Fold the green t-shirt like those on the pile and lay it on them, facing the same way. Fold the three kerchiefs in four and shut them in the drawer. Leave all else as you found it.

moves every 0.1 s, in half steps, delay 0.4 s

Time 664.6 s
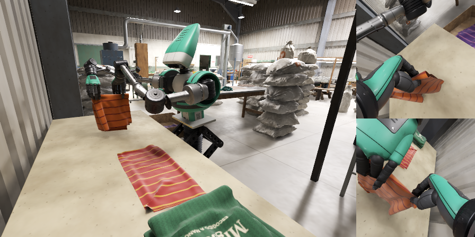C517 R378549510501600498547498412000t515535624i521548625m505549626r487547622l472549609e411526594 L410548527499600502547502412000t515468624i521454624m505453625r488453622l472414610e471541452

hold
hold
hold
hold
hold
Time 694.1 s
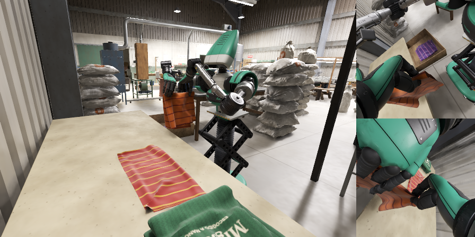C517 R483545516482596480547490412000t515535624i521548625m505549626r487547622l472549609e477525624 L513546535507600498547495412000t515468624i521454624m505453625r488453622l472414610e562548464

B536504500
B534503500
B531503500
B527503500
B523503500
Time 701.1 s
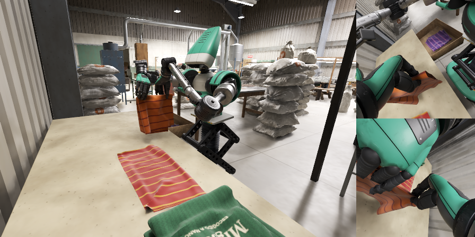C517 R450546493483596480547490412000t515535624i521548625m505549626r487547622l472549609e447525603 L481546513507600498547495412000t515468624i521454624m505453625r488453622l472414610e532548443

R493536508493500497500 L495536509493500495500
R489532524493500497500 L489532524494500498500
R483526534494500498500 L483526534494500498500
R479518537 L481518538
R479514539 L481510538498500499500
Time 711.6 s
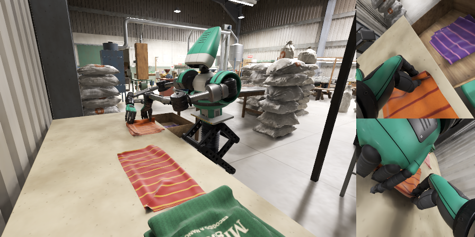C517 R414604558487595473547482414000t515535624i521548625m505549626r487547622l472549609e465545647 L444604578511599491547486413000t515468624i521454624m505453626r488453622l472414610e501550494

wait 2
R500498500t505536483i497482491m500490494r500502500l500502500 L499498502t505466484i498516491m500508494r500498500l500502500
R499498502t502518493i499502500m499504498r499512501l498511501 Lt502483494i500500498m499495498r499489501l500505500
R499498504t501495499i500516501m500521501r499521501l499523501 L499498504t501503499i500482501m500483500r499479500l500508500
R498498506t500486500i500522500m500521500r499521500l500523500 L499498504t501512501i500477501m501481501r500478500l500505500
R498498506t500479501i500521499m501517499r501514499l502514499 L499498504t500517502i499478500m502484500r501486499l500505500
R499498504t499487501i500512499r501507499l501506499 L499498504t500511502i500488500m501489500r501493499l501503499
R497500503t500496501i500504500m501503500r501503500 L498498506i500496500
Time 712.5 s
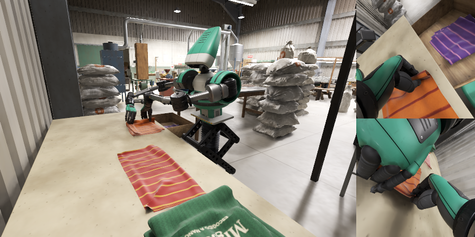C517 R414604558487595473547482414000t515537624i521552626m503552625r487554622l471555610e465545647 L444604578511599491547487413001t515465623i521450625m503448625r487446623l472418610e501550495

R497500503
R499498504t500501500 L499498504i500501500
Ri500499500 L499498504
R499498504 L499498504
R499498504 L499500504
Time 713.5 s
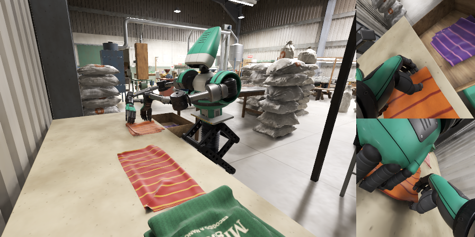C517 R413603561487595473547482414037t515521624i521572625m504573626r487573622l472575610e465545647 L443604580511599491547487413037t515479625i521428625m504427625r488427621l473425609e500550498

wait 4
R502488501502500501500 L500488500504500501500
R501474503506500502500 L499474502506500502500
R500462500507500503500 L500462500507500505500
R501456498510500502500 L501456496506500507500e498480476
R504448489514500497500 L508448490508500507500e499464459
R509444478518500492500 L518444481509500510500e502462445
R515450467519500488500 L525448473509500510500e509474437
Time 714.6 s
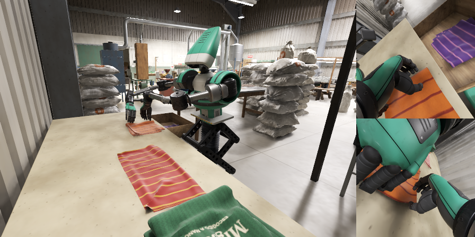C517 R413600561486596475547485413037t515521624i521572625m504573626r487573622l472575610e465543648 L443600581510599493547490412037t515479625i521428625m504427625r488427621l473425609e500549496

R516456463519500490500 L527454468507500509500e515484439
R519466462514500490500 L529466464504500506500e515480444
R521472463507500492500 L529474464e515478450
R523480462505500493500e484492475 L532480461
R524482460502500494500 L532482456
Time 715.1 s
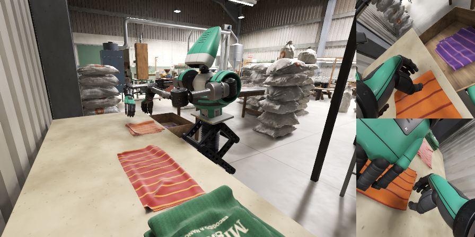C517 R415587556492599490547495412037t515521624i521572625m504573626r487573622l472575610e460541641 L447586576501600501547500412037t515479625i521428625m504427625r488427621l473425609e502541481

R525486458502500494500 L532486454
R524492460502500494500 L532492456
R519494467501498496500 L525494462
R514496475501500496500 L519496473
R507498488 L509498486
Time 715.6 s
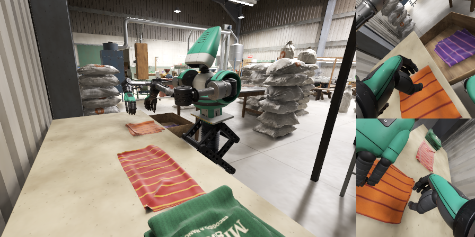C517 R421580546498600496547497412037t515521624i521572625m504573626r487573622l472575610e455539634 L455580565499600502547503412037t515479625i521428625m504427625r488427621l473425609e507538467

R503500497500500500500 L503500497
hold
hold
hold
B493499500
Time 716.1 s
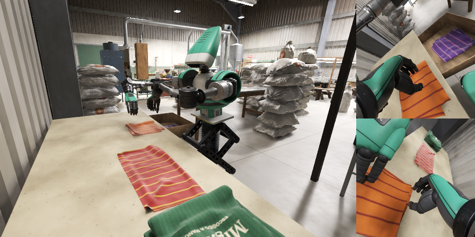C517 R425579539501600498547497412037t515521624i521572625m504573626r487573622l472575610e454540630 L460579558499600502547503412037t515479625i521428625m504427625r488427621l473425609e511538461

B481498500
B468496500
B457494500
L509496505 B447493500
B442493500
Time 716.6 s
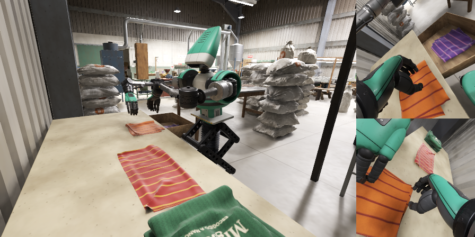C517 R426580540502600498547497412037t515521624i521572625m504573626r487573622l472575610e457540633 L460580558500600502547502412037t515479625i521428625m504427625r488427621l473425609e514538464

B440492500
B440492500
B444493500
B451494499
B461495499
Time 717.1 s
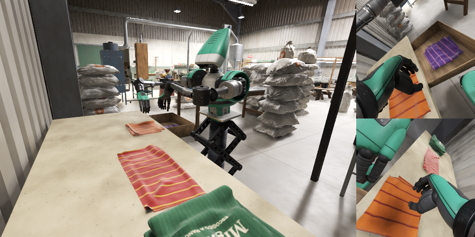C517 R449579556501600498547497412037t515521624i521572625m504573626r487573622l472575610e480540649 L483579575499600502547502412037t515479625i521428625m504427625r488427621l473425609e537538480

B473496500
B487498500
B496497500
B498493500
B497487501
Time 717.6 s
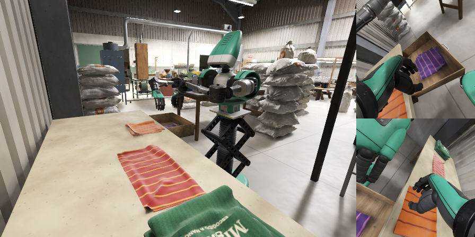C517 R471579572501600497547497412037t515521624i521572625m504573626r487573622l472575610e500540663 L506579590499600502547502412037t515479625i521428625m504427625r488427621l473425609e557538494

B497481501
B495474500
B494469500
B493464501
B493460501
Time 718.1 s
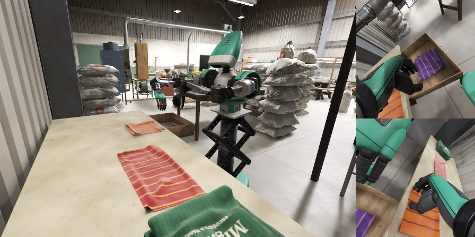C517 R471579576501600498547498412037t515521624i521572625m504573626r487573622l472575610e499540669 L505579594499600502547503412037t515479625i521428625m504427625r488427621l473425609e556538499

B491455501
B490452501
B490450501
B490448501
B489447501
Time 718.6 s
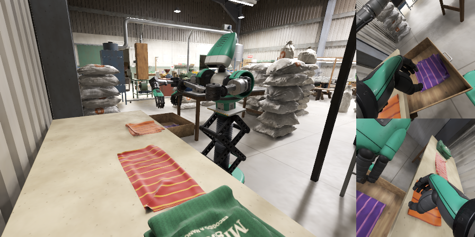C517 R466579592501600498547498412037t515521624i521572625m504573626r487573622l472575610e494540684 L500579610499600502547502412037t515479625i521428625m504427625r488427621l473425609e552538514

B489447501
B490448501
B490449501
B490452501
B491455501
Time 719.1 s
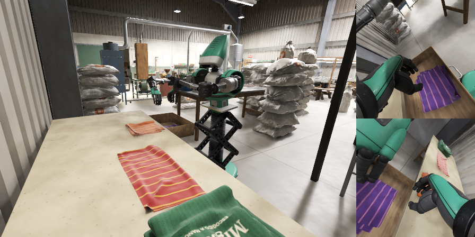C517 R457579621501600498547497412037t515521624i521572625m504573626r487573622l472575610e484540716 L491579640499600502548502412037t515479625i521428625m504427625r488427621l473425609e543538547

B492458501
B493462501
B493468500
B494473500
B496479501
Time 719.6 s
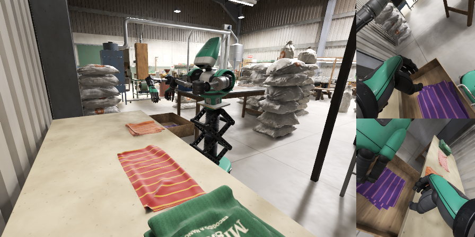C517 R449579647501600498548497412037t515521624i521572625m504573626r487573622l472575610e476540740 L484579666499600502548502412037t515479625i521428625m504427625r488427621l473425609e535538572

B497485501
B498491500
hold
hold
hold
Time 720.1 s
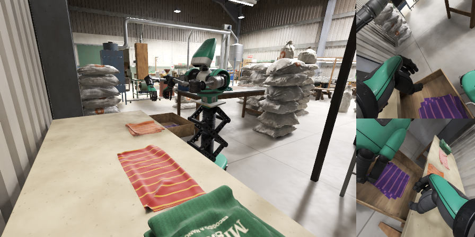C517 R445579661501600497548497412037t515521624i521572625m504573626r487573622l472575610e472540753 L479579680499600502548502413037t515479625i521428625m504427625r488427621l473425609e531538585

hold
hold
R509500486t500498500i500502500m500502500r500502500l500502500 L508500486t500501499i500498500m500499500r500498500l500499500
R521500467t500493500i500508500m500507500r500507500l500507500 L517500466t500507499i500493500m500493500r500493500l500493500
R530502449t500491500i500509500m500509500r500509500l501508500 L526502448t500509500i500491500m500491500r500491500
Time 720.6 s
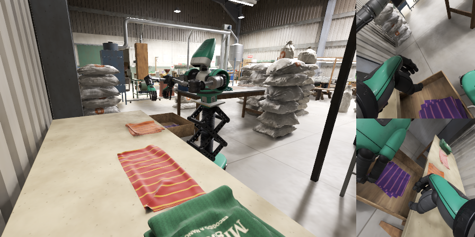C517 R444579662501600498548497412037t515521624i521572625m504573626r487573622l472575610e472540754 L479579681499600502548502413037t515479625i521428625m504427625r488427621l473425609e531538586

R536502439l500507500 L533504436
R540506434 L536508428500502500500l500497500
R543510431 L537510426l500497500e564504445
R543514431 L537514426e566502450
R541516432 L538518429e566504455
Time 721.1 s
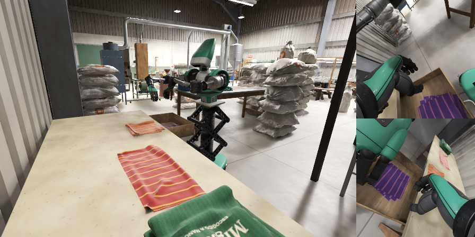C517 R449580654501600498548498412051t515514624i521580625m504580626r487580622l473582610e470541748 L483580673499600502548502413051t515486624i521420625m504420625r488420621l473419609e539539577

R537518435 L534520432
R537520437498502499500 L533520436
R533522440 L532522439500502500500
R532526444 L531526441
R532530444 L531530441
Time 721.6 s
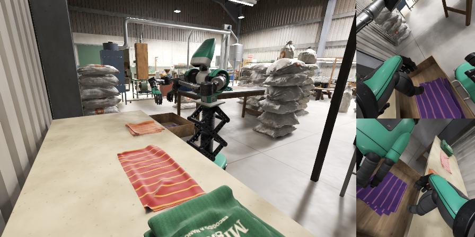C517 R459583638501600498548498412055t515512624i521581625m504582626r487582622l472585610e467542738 L492583655498600502548503412055t515489625i521419625m504418625r488418621l473415609e553540565

R530536443 L533538442
R532548444 L532550444
R531558446499500502500 L529558445e559504492
R527566452 L525566450498500499500e546502496
R521572461 L522572459
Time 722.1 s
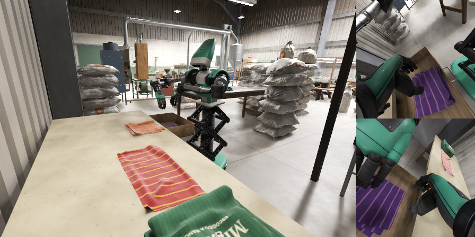C517 R468590621502600498547497412055t515512624i521581625m504582626r487582622l472585610e466546724 L500590638498600503547503412055t515489625i521419625m504418625r488418621l473415609e572543557

R514574473 L516574474
R508574486 L508572486
R502574494 L505572493
R501576498 L501574496
R503572499 L501570498
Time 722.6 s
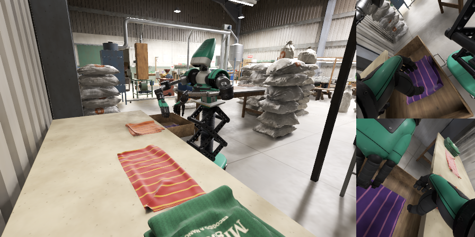C517 R476608606501600498547498412055t515512624i521581625m504582626r487582622l472585610e470554710 L508608623498600502547503412055t515489625i521419625m504418625r488418621l473415609e587546556

R500568500 L501564498
R500556500 L502552501
R500540500 L502540501
R500520500 L500520500
R502506501 L500506500
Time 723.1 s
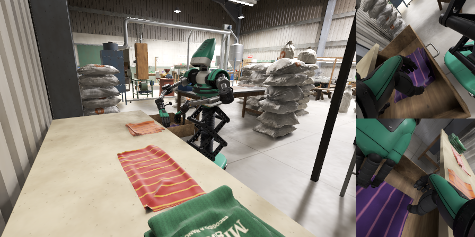C517 R477628605501600498547497412055t515512624i521581625m504582626r487582622l472585610e475563706 L509628622499600502547503412055t515489625i521419625m504418625r488418621l473415609e586554558

hold
hold
R500504500 L500504500
R500510500 L500508500
R500514500 L502514501
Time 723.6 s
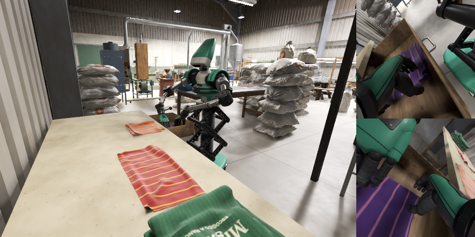C517 R477636605501600497547497412055t515512624i521581625m504582626r487582622l472585610e477565705 L509635622498600502547503412055t515489625i521419625m504418625r488418621l473415609e585556559

R500516500 L500516500
R500518500 L500518500e491502501
R500518500 L499518502
R500516500 L500514500
R500512500 L500510500
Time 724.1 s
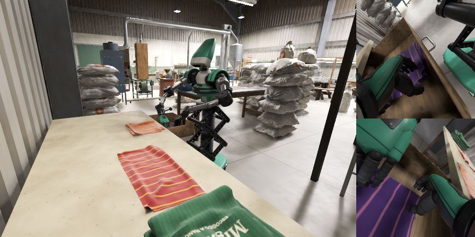C517 R477638605501600497547497412055t515512624i521581625m504582626r487582622l472585610e477566705 L509637622498600502547503412055t515489625i521419625m504418625r488418621l473415609e585557559

hold
L502502501
hold
hold
hold
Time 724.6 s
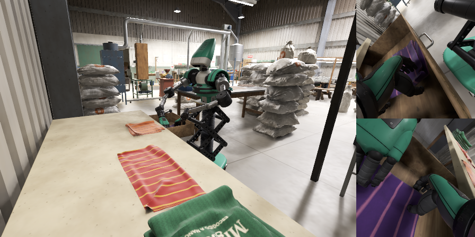C517 R477642605501600497547497412055t515512624i521581625m504582626r487582622l472585610e479568703 L509641622498600502547503412055t515489625i521419625m504418625r488418621l473415609e583558560

R500504500 L500504500
R500510500 L500508500
L500508500
hold
L500502500
Lm499500500
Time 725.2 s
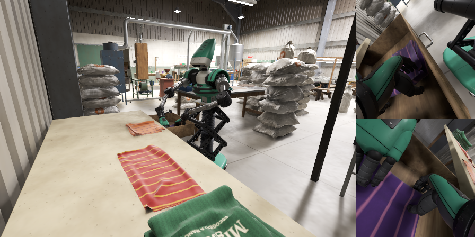C517 R477643605501600497547497412056t515511624i521581625m504582626r487582622l472585610e479569703 L509643622498600502547503412055t515489625i521419625m504418625r488418621l473415609e583559560

hold
Rt500501500 L500504500
L500506500
Lt500499500
Rt500501501 L501506498m500500501
Lt500498500i500499501
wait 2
Lt500498499i501499500m500499500
Rt500502500i500497500m500497500r500497500l500499500 Lt500497500i500502500m500503500r500503500l500504500
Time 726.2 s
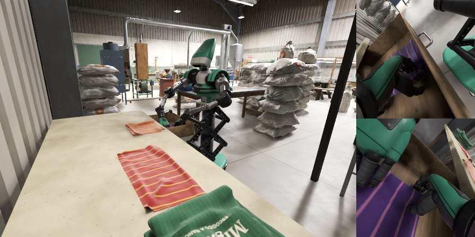C517 R477643605501600498547498412055t515511624i521581625m504582626r487582622l472585610e479568703 L509643622498600502547503412055t515489625i521419625m504418625r488418621l473415609e583559560

R499508504t500504500i500495500m500495500r500495500l500496500 L497506501t500495500i500505500m500505500r500505500l500506500
R498508506i500495500m500495500r500495500 L497506503t500495500m500505500l500506500
R497508507t500505500i500495500m500494500r500495500l500497500 L497506503i500505500m500505500r500505500l500506500
R497508507i500495500m500494500r500495500l500497500 L499506504t500495500i500506500m500505500r500505500l500506500
R497508507t500505500i500495500m500494500r500495500l500497500 L499506504t500496500i500506500m500505500r500505500l500506500
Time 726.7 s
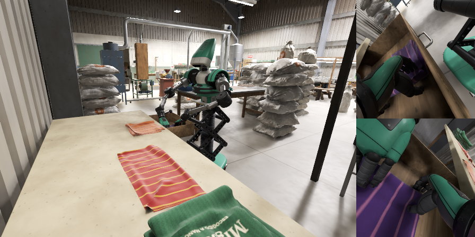C517 R477643605501600498547498412052t515512625i521579625m504579626r487580622l472583610e479568703 L509643622498600503547503412052t515488624i521420626m504420625r488420621l473419609e583559560

R497508507t500505500i500495500m500494500r500494500l500497500 L496506505t500496500i500507500m500505500r500505500l500505500
R497508507t500505500i500495500m500494500r500494500l500497500 L497506503t500496500i500507500m500505500r500505500l500505500
R497508507t500505500i500495500m500494500r500494500l500497500 L497506503t500496500i500507500m500505500r500504500l500505500
R497508507t500505500i500495500m500494500r500494500l500497500 L499508504t500496500i500507499m500505500r500504500l500505500
R497506507t500505500i500495500m500494500r500494500l500497500 L499508502t500496500i500508499m500505500r500504500l500505500
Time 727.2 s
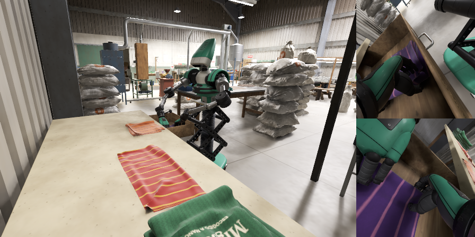C517 R476643606501600498547498412037t515519625i521571625m504570626r487572622l472578610e479568705 L508643624498600503547503412039t515482624i521428626m504427625r488428621l472428609e582559560

R497506507t500505500i500495500m500494500r500494500l500496500 L499508502t500495500m500505500r500504500l500505500
R495506507t500505500i500495500m500494500r500494500l500496500 L497508503i500505500m500505500r500504500l500504500
R496506505t500505500i500495500m500494499r500494500l500496500 L497508503t500494500i500505500m500505500r500504500l500504500
R498506506t500504500i500495500m500494499r500494500l500495500 L498508506t500493500i500505500m500505500r500504500l500504500
R497506507t500505500i500495500m500494500r500494500l500495500 L498508506t500493500i500506500m500505500r500504500l500504500
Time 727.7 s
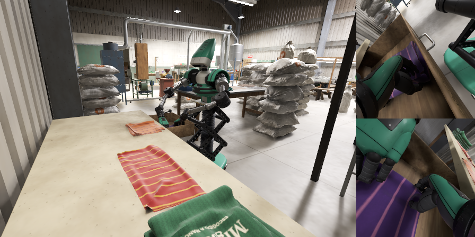C517 R475643608501600498547497412021t515526624i521563625m504561626r487562622l472573610e478568706 L507643625498600503547503412027t515478625i521436625m504435625r488435621l472436609e581560561

R497506507t500505500i500494500r500494500l500494500 L499508504t500492500i500506500m500505500r500504500l500505500
R495508507t500506500i500493500m500493499r500494499l500494500 L499508504t500490499i500506500m500505500r500504500l500505500
R495508509t500507500i500492499m500492499r500494499l500494500 L498508506t500488499i500507500m500506500r500505500l500505500
R495508509t500507500i499491498l501494499 L498508506t500489499i500507499m500506500r500505500l501505500
Rt500506499i499495498l501493499 Lt501495499i500507498m500506499r500505500l501505500
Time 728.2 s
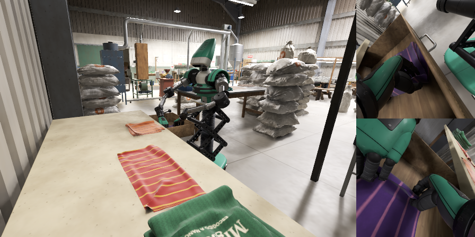C517 R475643609501600497547497412012t515530625i521558626m504555627r487554622l472566610e478569707 L506642627498600502547503412019t515476625i521442626m504441626r488440621l472442609e580560561

R498508506t502518494i498487495m500493496l501490500 Li500506498m500504499r500505500
Rt504533486i498480492m501488494 Lt502478494i499509497m500505498r500506500
Rt506543478i497476488m501486492 Lt504464486i498515493m501508495
L501508503t506454478i497521489m501510494
Rt506541478
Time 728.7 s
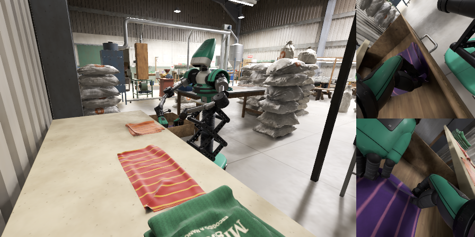C517 R474643610501600497547497412002t514534625i521551626m504550627r487547621l472554609e478569708 L505642627498600502547503412008t514472626i521450625m504448626r488448622l473450609e579561562

Lt506461480
Ri496476488 Lm500510495
hold
Lt506461480i497521489
Li497522489
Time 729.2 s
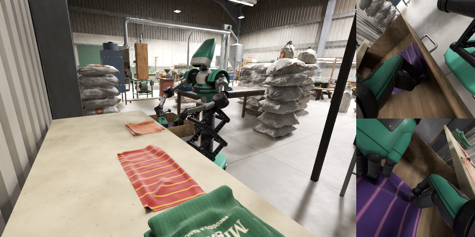C517 R474643610501600497547497412000t515536625i522551626m505550627r487547621l473549609e477568709 L505643628498600502547503412000t514464624i522451625m504450625r488452622l473451609e579561562

hold
R497500503 L499500502t507461480
R496492505 L499490504m503511495
R495480507 L495478507t507460479
R495468509 L495468509i497523488
R494462511 L494460511
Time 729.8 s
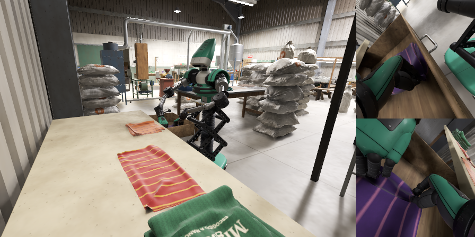C517 R474643610501600497547497412000t515536625i522551626m505550627r487547621l473549609e477568709 L506643628498600502547503412000t513464624i521451625m502450625r488452622l473451609e579561562

R495460513 L494458511m504512494
R492460514 L493458512
R493460512 L493460512
R492460514 L490460515t508461479e486484497
R490460515 L492460516
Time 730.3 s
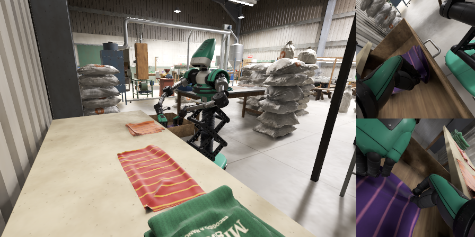C517 R473636613501600497547497412000t515536625i522550626m505551627r487547621l473549609e474565713 L504635630498600502547503412000t512462624i522451625m501450626r488452622l473451609e578558561

R491460518 L491460518
R491462518 L489460517
R489462517 L488460519
R488462519 L488462519
R490464520 L488466519
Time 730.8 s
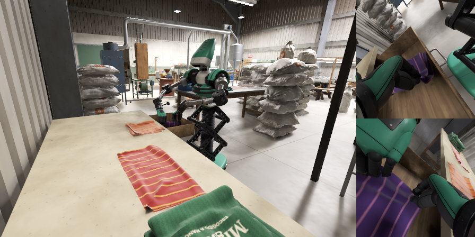C517 R470625617501600497547497412000t515536625i522550626m505551627r487547621l473549609e471560719 L502624634498600502547503412000t512462624i522451625m501450626r488452622l473451609e575555560

R491470518 L490470520
R492476514 L494476517
R494482511 L494482511
R497490507 L496490505
hold
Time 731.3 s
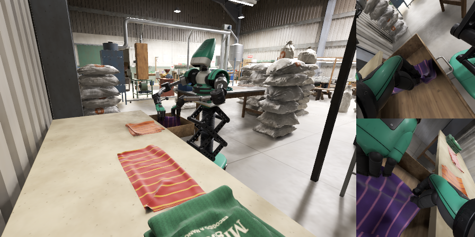C517 R467615622501600497547497412000t515536625i522550626m505551627r487547621l473549609e469556725 L499614639499600502547503412000t512462624i522451625m501450626r488452622l473451609e571553560

hold
hold
hold
R499490504e497488503 L499492504
R495480507 L496482509
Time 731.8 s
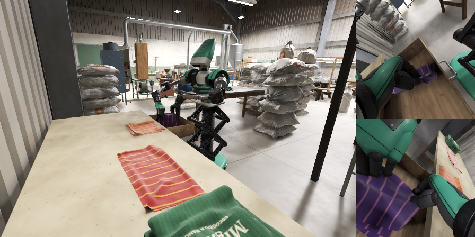C517 R466612624501600497547497412000t515536625i522550626m505551627r487547621l473549609e469555726 L498611641498600502547503412000t512462624i522451625m501450626r488452622l473451609e569552561

R493472512 L492472514
R492468516 L492466516
R488460519 L489458517
R488456519 L488454519e475480503
R490454520 L488454521
R490454520 L490454522
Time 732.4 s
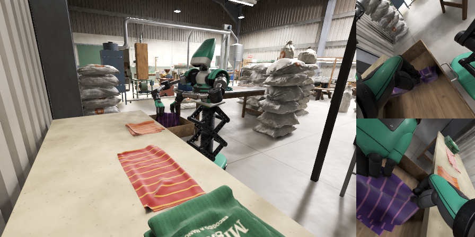C517 R465606626501600497547497412000t515536625i522550626m505551627r487547621l473549609e468551729 L497606643498600502547503412000t512462624i522451625m501450626r488452622l473451609e566551561

R488454519 L490454520
R488454519 L488454519
R488454519 L488454519
R491454518 L490452520
R491452518 L491454518
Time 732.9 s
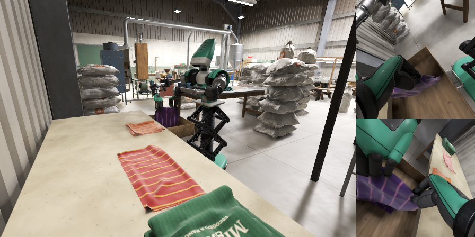C517 R462595631501600497547497412000t515536625i522550626m505551627r487547621l473549609e467547733 L494594648499600502547502412000t512462624i522451625m501450626r488452622l473451609e561547562

R490454520 L489454517
R488454519 L488454519e474476512
R489454517 L488454519e477474510
R491454518 L491452518e479476511
R491452518 L492454516e479478511
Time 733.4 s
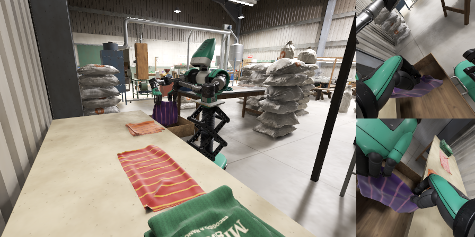C517 R459581637501600497547497412000t515536625i522550626m505551627r487547621l473549609e467542738 L491581654499600502547502412000t512462624i522451625m501450626r488452622l473451609e553542565

R492456516 L492458516
R492462514 L492462514
R494468511 L493468512
R496476509 L495476509
L498486506
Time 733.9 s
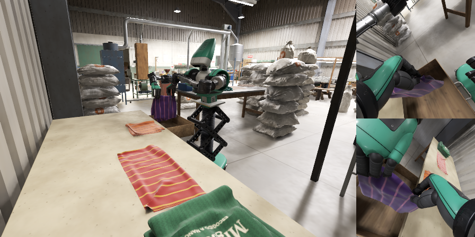C517 R456570641501600497547497412000t515536625i522550626m505551627r487547621l473549609e467538740 L488570658499600502547502412000t512462624i522451625m501450626r488452622l473451609e548537568

R500496500
hold
R500500500
hold
hold
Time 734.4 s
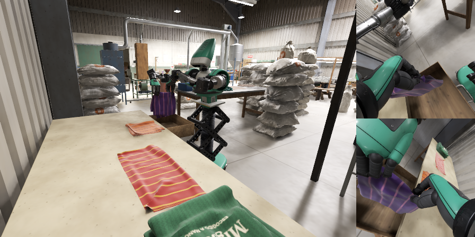C517 R455564643501600497547497412000t515536625i522550626m505551627r487547621l473549609e467535741 L487563660499600502547502412000t512462624i522451625m501450626r488452622l473451609e545533570

hold
hold
hold
R499498502
R497496507 L497496507
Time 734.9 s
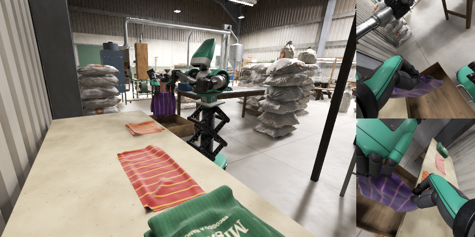C517 R455564643501600498547497412000t515536625i522550626m505551627r487547621l473549609e467535741 L487563660499600502547502412000t512462624i522451625m501450626r488452622l473451609e545533570

R494492515 L494492517
R489488524 L488488525
R483486532 L486486531
R482484536 L484486537
R481486540 L481488540
